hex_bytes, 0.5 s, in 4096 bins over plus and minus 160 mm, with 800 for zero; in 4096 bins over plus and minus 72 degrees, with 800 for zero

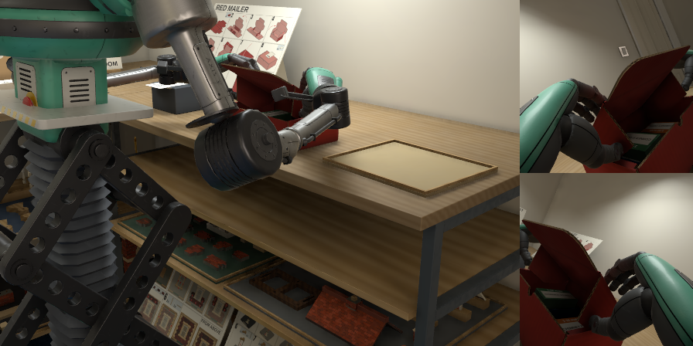R 93 277 1302, -21 59 78, 13 -77 62, 46, tips 15 16 125, 21 77 125, 4 77 125, -13 78 122, -27 79 109. L -33 278 1459, 72 59 -36, -64 77 0, 46, tips 14 -16 124, 22 -77 125, 4 -77 126, -13 -77 122, -28 -79 109. Base. Camera 1205, 0 32 95, 100 1 0

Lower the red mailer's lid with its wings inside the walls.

88A7597E3A178EE89A6FB7ED7C480080083E80080083280080083D8008008318008468AB7AA5EB8EE77A74580B8468097EE7BB8087FF7C28018007C58008017C7800800800800
